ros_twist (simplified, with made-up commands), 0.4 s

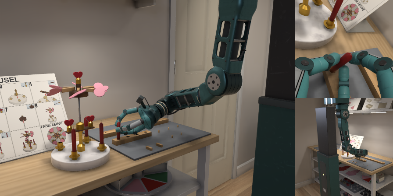R 433 183 869, 56 72 -41, 79 -62 0, 14, tips 0 -16 152, 14 8 151, -13 7 151. Base. Camera -368 689 1162, 77 -61 -18, -62 -78 0

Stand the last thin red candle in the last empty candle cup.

twist: {linear: {x: 0.000, y: 0.000, z: 0.070}, angular: {x: 0.00, y: 0.00, z: 0.00}}
gripper: {position: 0.000}
thumb: {thumb_x: 0.000, thumb_y: 0.000, thumb_z: 0.000}
index: {index_x: 0.000, index_y: 0.000, index_z: 0.000}
middle: {middle_x: 0.003, middle_y: -0.002, middle_z: 0.000}
cmd_vel: {linear: {x: 0.000, y: 0.000}, angular: {z: 0.000}}
